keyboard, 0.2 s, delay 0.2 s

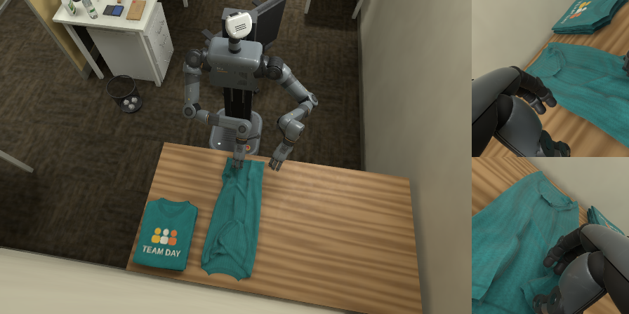R 26 1499 642, -4 99 -16, -23 -16 -96, 39, tips 17 19 123, 26 75 125, 6 75 124, -15 76 121. L 209 1362 593, -6 99 -9, 53 11 84, 52, tips 17 -13 124, 27 -80 125, 6 -81 124, -16 -81 121. Base. Camera 1557, 0 91 41, 100 0 0

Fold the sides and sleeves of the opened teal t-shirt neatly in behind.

R> d1 f10 w1 e1 x1
